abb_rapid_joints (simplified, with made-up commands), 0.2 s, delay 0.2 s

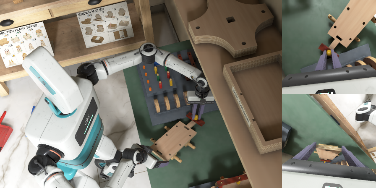R joints 100 29 -109 116 -103 45 -152, 424 31 85, 22 47 -86, -91 42 0, 110. L joints 88 43 -96 61 -74 84 -54, 555 309 48, -10 -22 -97, -93 -32 16, 20. Torso joints 285. Base. Camera 735 -601 1587, -27 52 -81, 95 30 -12
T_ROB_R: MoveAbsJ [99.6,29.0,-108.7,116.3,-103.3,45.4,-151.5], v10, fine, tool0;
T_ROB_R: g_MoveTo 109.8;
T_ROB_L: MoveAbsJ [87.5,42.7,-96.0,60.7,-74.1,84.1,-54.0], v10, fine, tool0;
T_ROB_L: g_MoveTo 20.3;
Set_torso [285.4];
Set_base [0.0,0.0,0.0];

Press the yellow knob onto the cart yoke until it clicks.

T_ROB_R: MoveAbsJ [99.7,29.2,-108.6,116.5,-103.2,45.4,-151.6], v10, fine, tool0;
T_ROB_R: g_MoveTo 99.7;
T_ROB_L: MoveAbsJ [87.9,43.2,-95.9,61.3,-74.2,84.4,-53.8], v20, fine, tool0;
T_ROB_L: g_MoveTo 32.4;
Set_base [-0.1,0.0,0.0];
